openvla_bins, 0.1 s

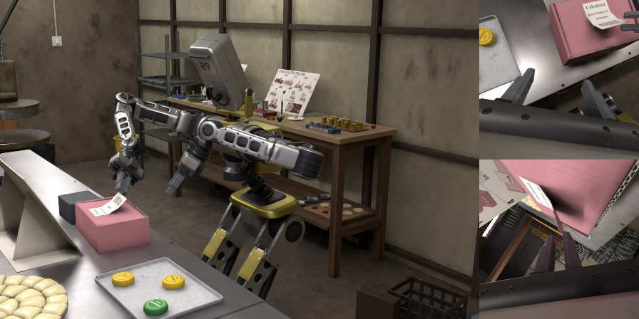R -378 96 1854, 0 66 -76, 65 57 50, 14. L -200 81 1711, -58 79 20, -1 -25 97, 75. Base. Camera 703, 0 -97 -25

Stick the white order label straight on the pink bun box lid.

128 124 122 140 146 130 32 128 128 128 128 128 128 174 128 128 128
